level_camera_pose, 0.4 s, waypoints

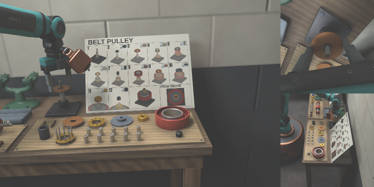R -328 323 953, 0 100 0, 71 0 71, 69. Camera 418, -2 36 93, 100 5 0
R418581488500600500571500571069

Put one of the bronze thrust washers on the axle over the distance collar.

R418588488500600500571500571059
